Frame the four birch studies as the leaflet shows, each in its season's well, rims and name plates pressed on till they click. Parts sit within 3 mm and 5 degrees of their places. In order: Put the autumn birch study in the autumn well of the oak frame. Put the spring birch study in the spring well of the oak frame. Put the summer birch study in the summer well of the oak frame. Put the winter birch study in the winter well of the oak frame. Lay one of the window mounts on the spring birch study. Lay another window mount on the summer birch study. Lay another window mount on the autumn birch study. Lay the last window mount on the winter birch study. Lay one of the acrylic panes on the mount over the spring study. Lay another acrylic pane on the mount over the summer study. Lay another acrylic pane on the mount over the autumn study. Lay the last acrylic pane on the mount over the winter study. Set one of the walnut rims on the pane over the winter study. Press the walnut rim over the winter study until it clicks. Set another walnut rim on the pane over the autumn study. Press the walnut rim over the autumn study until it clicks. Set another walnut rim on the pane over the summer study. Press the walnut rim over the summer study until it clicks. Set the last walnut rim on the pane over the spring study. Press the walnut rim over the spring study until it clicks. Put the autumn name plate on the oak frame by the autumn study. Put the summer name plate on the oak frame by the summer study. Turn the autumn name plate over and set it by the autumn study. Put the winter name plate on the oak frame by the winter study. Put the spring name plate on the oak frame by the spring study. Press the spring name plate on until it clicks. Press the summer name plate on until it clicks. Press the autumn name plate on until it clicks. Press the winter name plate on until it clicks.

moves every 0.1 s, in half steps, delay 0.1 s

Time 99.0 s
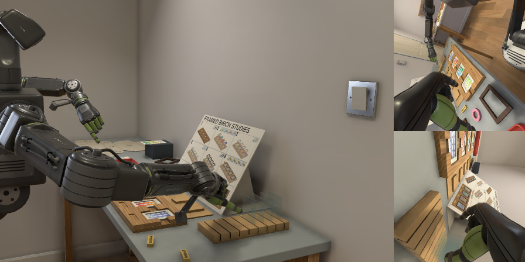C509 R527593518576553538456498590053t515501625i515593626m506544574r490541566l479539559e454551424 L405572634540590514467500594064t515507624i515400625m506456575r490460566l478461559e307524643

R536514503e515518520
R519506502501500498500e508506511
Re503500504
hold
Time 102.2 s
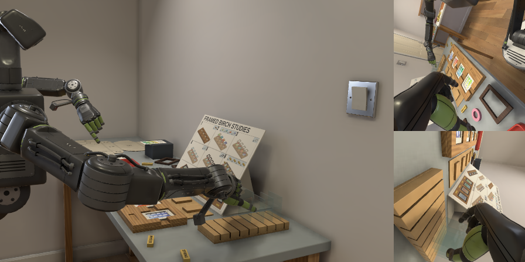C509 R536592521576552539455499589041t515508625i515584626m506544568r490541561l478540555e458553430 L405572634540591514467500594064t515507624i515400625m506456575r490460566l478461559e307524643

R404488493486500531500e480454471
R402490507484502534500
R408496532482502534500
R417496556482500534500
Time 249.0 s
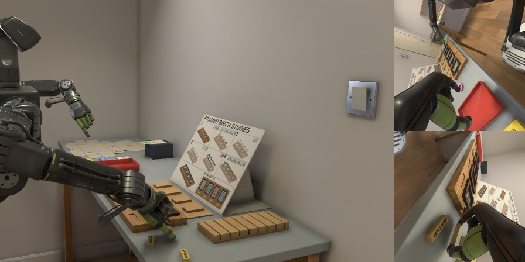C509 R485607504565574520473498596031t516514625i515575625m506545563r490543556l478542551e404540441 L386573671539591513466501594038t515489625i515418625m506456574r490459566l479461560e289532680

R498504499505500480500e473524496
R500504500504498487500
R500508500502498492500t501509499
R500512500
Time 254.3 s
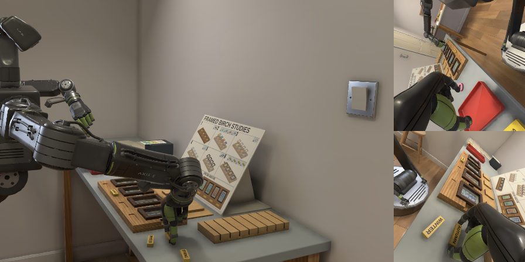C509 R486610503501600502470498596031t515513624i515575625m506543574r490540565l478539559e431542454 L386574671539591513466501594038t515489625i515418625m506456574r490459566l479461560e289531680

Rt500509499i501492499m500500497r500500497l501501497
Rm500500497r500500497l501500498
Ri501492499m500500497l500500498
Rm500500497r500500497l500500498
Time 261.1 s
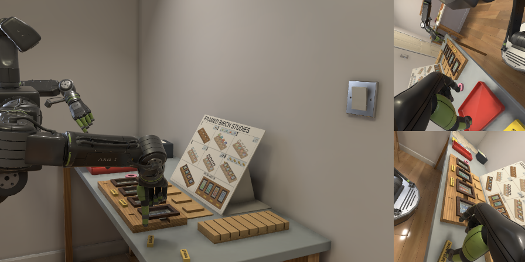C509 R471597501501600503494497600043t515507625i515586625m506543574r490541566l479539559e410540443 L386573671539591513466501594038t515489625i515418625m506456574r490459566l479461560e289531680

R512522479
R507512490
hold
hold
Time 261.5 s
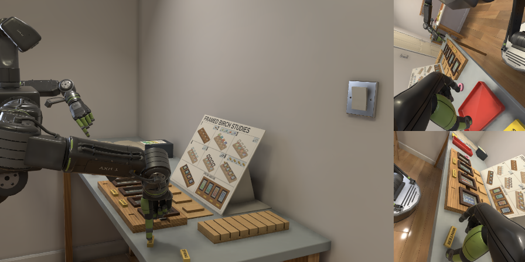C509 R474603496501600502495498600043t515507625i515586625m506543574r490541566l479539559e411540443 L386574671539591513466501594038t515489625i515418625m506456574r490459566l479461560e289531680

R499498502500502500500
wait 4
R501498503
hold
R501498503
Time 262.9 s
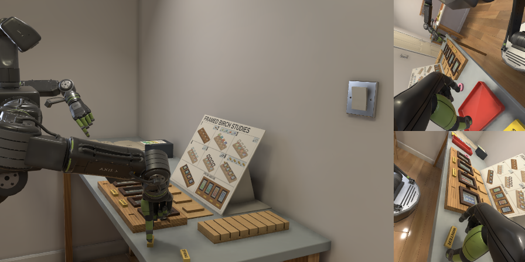C509 R474605496501600502496498600043t515507625i515586625m506543574r490541566l479539559e412540443 L386574671539591513466501594038t515489625i515418625m506456574r490459566l479461560e289531680

R502530501
R502516501
R500504500
hold
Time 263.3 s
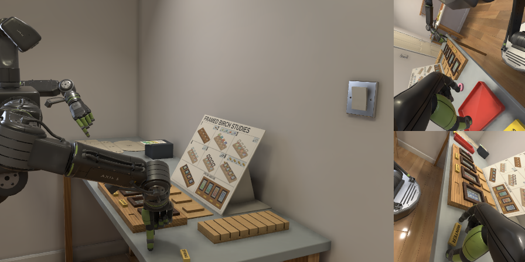C509 R475610496502600503495497600043t516507625i515586625m506543574r490541566l479539559e413540444 L386574671539591513466501594038t515489625i515418625m506456574r490459566l479461560e289531680

Rt499511500i500489500
Rt500511500
Ri500495500
Rt500502500i500497500
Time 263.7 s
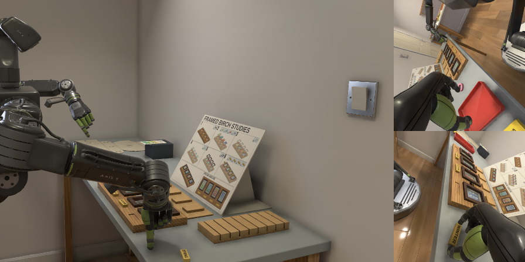C509 R474610496502600503495497600031t515514625i515577625m506543574r490541566l479539559e413540444 L386574671539591513466501594038t515489625i515418625m506456574r490459566l479461560e289531680

Rt500500499i500496500
Rt500504499i501491499m500500498r500500498l500500498
Rt500506499i501491499m500500497r500500497l501500497
Rt501510499i501491499m500500497
Rm500500497r500500497l501501498
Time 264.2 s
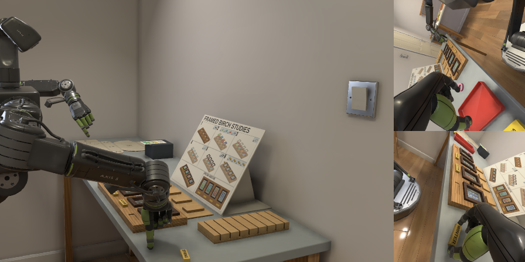C509 R474610496502600503495497600030t515514624i515575625m506543572r490540563l479539557e413540444 L386574671539591513466501594038t515489625i515418625m506456574r490459566l479461560e289531680

Rm500500497r500500497l500500498
Rm500500497l500500498
R502492501i501491499m500500497r500500497l500500498
R502476501
R498462508498498499500m500500497r500501497l500501498
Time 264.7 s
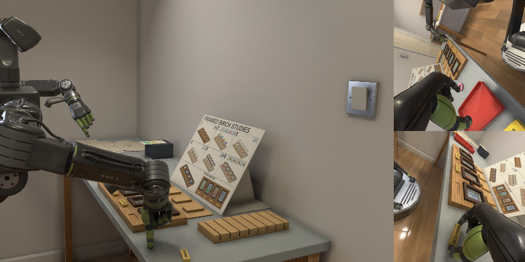C509 R474609496502600503495497600030t515514624i515575625m506543567r490540560l479540554e413540444 L386574671539591513466501594038t515489625i515418625m506456574r490459566l479461560e289531680

R493456519498494499500
R485462540499484497500
R476476564497474496500m500501498r500501499l500501499
R469486583496468494500
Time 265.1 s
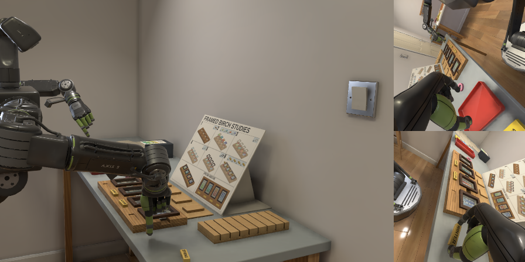C509 R473601500503600502489498599030t515514624i515575626m506543565r490541557l478541552e412540444 L386573671539591513466501594038t515489625i515418625m506456574r490459566l479461560e289531680

R466490588496466494500
R467494582498468495500m500501499r499501499l500500499
R469498569498472495500
R472506549499480497500
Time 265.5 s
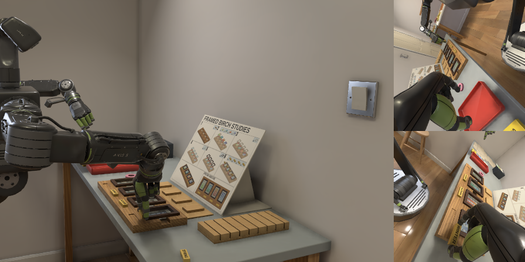C509 R466599518507600500465502594030t515514624i515575626m506545563r490542557l478542551e420540447 L386574671539591513466501594038t515489625i515418625m506456574r490459566l479461560e289531680

R475516528
R483516512500498500500
R492508503
hold
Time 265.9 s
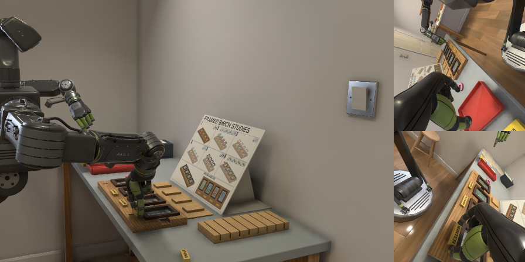C509 R461601525509600500457504590031t515514624i515575626m506545562r489543556l478541551e423541449 L386574671539591513466501594038t515489625i515418625m506456574r490459566l479461560e289531680

hold
hold
R496504503502500501500
R493510505504500502500
R493510505
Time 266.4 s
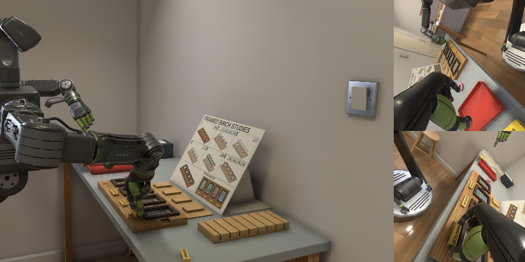C509 R460602526509600501457503590031t515514624i515575626m506545562r489543556l478541551e423541449 L386574671539591513466501594038t515489625i515418625m506456574r490459566l479461560e289531680

R494506504
R495504502503500504500
R498504499506500505500
hold
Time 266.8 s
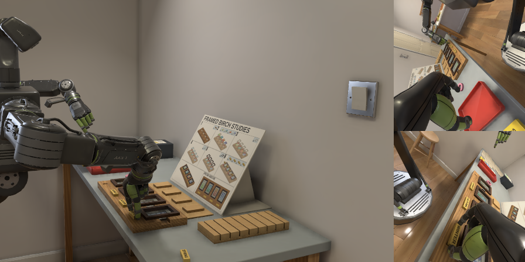C509 R458604527507600503457501590031t515514624i515575625m506545562r489543556l478541551e423541449 L386574671539591513466501594038t515489625i515418625m506456574r490459566l479461560e289531680

R500502500t500507500i500493499
R500502500499500502500t500502500i500498500
Rt500499500i500501500
Rt500497500i500503500
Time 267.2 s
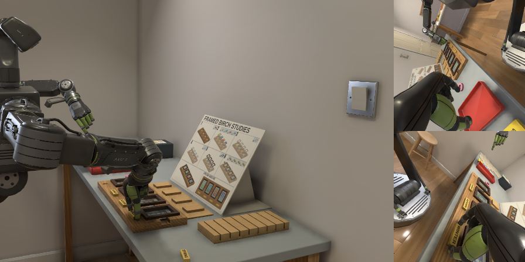C509 R458604527506600504457498590031t515514624i515575626m506545562r489543556l478541551e423541449 L386574671539591513466501594038t515489625i515418625m506456574r490459566l479461560e289531680

Rt500495500i500505500
Rt500494500i500508500m500499505r500500503l501499504
Ri501508500m500498507r500499504l500499503
Rt501495500i501506499m500499508r500498507l501498506
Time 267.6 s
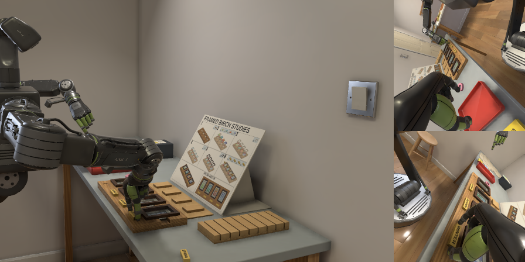C509 R458604527505600504457498590037t515511624i515580626m506545563r490542557l478541552e423541449 L386574671539591513466501594038t515489625i515418625m506456574r490459566l479461560e289531680

Ri500501500m500500506l500499503
Ri500498500m500500505r500501503l500500503
Rr500500502l501500502
Rr500500502l501499502
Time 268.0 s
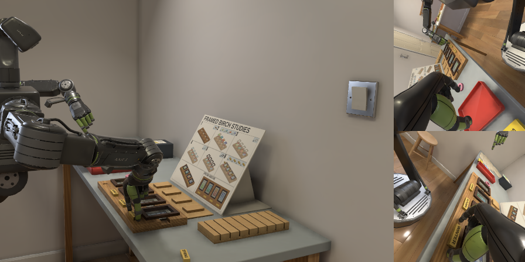C509 R458604527505600504457499590041t515508624i515584625m506544573r490541563l478540557e423541449 L386574671539591513466501594038t515489625i515418625m506456574r490459566l479461560e289531680

Rl501500501
R500498500t500502500i500498500r500499501l500500501
R500488500t500507500i500493500m500500498r500500499l500500499
R503472499t500511500i500491500m500500497r500500497l501500497
R504456495t500502500i500502500m500500501r500500501l501500501
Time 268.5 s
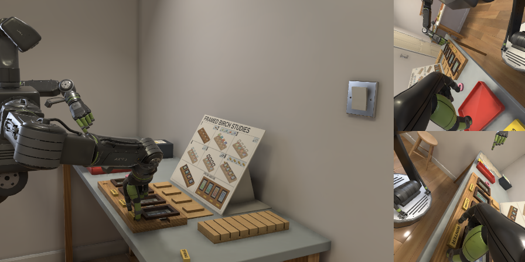C509 R458603527505600504457499590038t515509624i515581625m506543574r490540565l478539559e423541448 L386574671539591513466501594038t515489625i515418625m506456574r490459566l479461560e289531680

R511448487500502500500t500494500i500509500m500500502
R529462463499506502500r500500502l500500502
R549480439499510502500
R561492425499512502500
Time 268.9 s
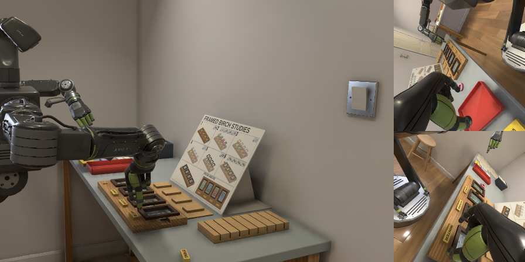C509 R461594523505600504458498591040t515509624i515585625m506543574r490540566l479539559e420540447 L386574671539591513466501594038t515489625i515418625m506456574r490459566l479461560e289531680

R562498421498512504500
R562500421498512504500
R563500424499512502500
R564500422499512502500
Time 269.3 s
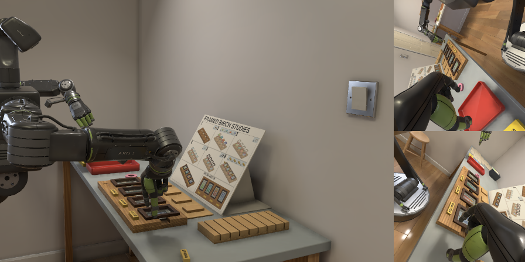C509 R474593505503600503467498594042t515507624i515586625m506543574r490540566l479539559e420540447 L386574671539591513466501594038t515489625i515418625m506456574r490459566l479461560e289531680

R562502423498512504500
R558512426496510503500
R555520431497508501500
R547526443498506499500
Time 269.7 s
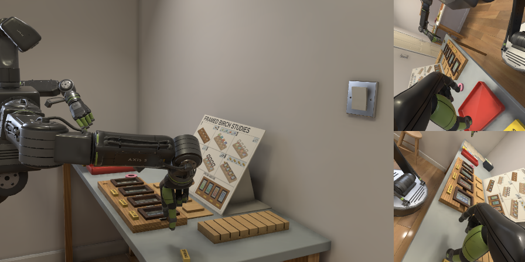C509 R488594488501600503475497597042t515507624i515586625m506543574r490540566l479539559e425541450 L386574671539591513466501594038t515489625i515418625m506456574r490459566l479461560e289531680

R537530456498504499500
R523528471
R516522481
R509512491e512498508
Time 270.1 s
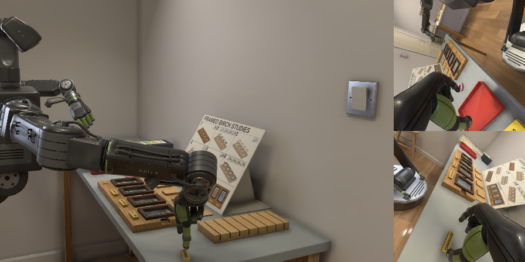C509 R496601478501600503479497598042t515507624i515586625m506543574r490540566l479539559e432543455 L386574671539591513466501594038t515489625i515418625m506456574r490459566l479461560e289531680

hold
hold
hold
hold
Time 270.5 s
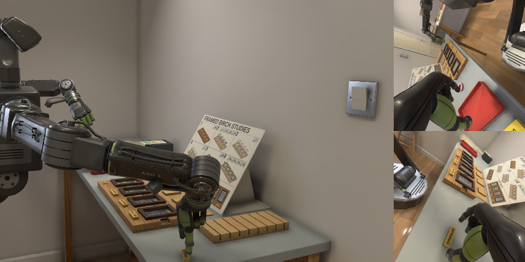C509 R497602477501600502478498598042t515507624i515586625m506543574r490540566l479539559e433543456 L386574671539591513466501594038t515489625i515418625m506456574r490459566l479461560e289531680

hold
R500508500
R500518500499502502500
R500524500
R500524500
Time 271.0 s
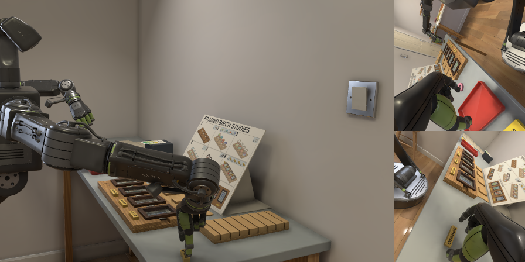C509 R497604477501600502479498598042t515507624i515586625m506543574r490540566l479539559e434543456 L386574671539591513466501594038t515489625i515418625m506456574r490459566l479461560e289531680

R500522500
R500518500
hold
hold
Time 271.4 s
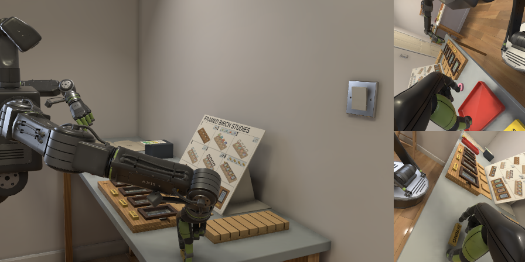C509 R497610477500600502479498598042t515507624i515586625m506543574r490540566l479539559e435545457 L386574671539591513466501594038t515489625i515418625m506456574r490459566l479461560e289531680

Rt500508500i500494500
Rt500503500i500498500
Rt500507500i500494500m500500498r500500499l500500499
R499500502i500495500m499500500r500500501l500500501
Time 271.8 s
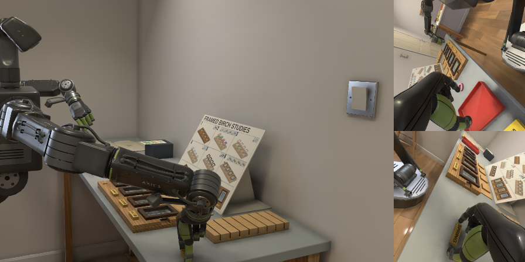C509 R497610477501600502479498598036t515512624i515582625m506543574r490540566l479539559e435545457 L386574671539591513466501594038t515489625i515418625m506456574r490459566l479461560e289531680

Rm500500501r500500501l500500501
Rt500503500i500495500m500500501
R500500500t500504500
Rt500499500i500499500
Rt500504500i500496500m500500499r500500499l501500499
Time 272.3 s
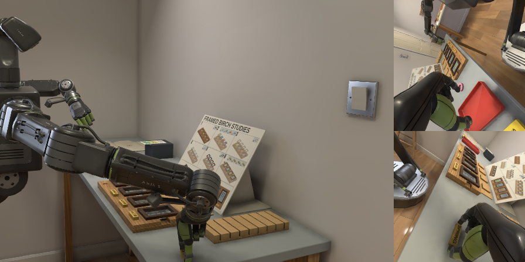C509 R497610476501600502479498598031t515514624i515577626m506543574r490540566l478539560e435545457 L386574671539591513466501594038t515489625i515418625m506456574r490459566l479461560e289531680

Rt501509499i501491499m500500497r500500497l501500497
hold
Rt500511499i500491499m500500497r500500497l501500497
Rt500510499m500500497r500500497l501501497
Rm500500497
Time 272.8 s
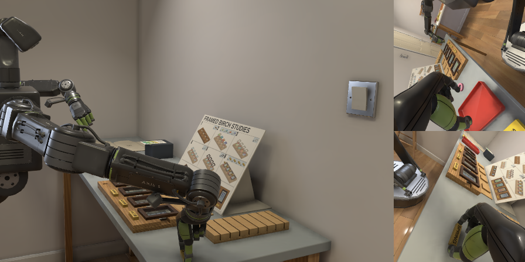C509 R497610476501600502479498598030t515515624i515576626m506543571r490540563l479539557e435545457 L386574671539591513466501594038t515489625i515418625m506456574r490459566l479461560e289531680

Rm500500497r500500497l500500498
R499496502m500500497r500500497l500500498
R499484502
R499470502m500500497r500501497l500501498
